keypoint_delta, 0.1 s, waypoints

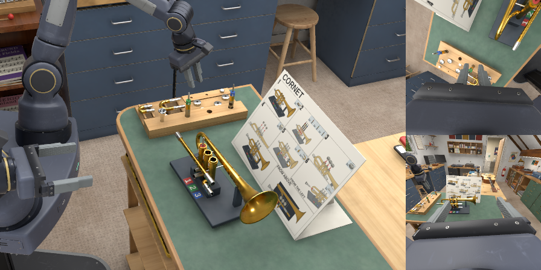R -197 731 736, 90 15 42, 44 -13 -89, 110. L 39 903 1289, 26 97 4, -70 21 -68, 22. Base. Camera 1130, 5 65 75, 100 -7 0

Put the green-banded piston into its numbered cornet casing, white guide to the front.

R501500499 L511513548442502507470513481 B500500500
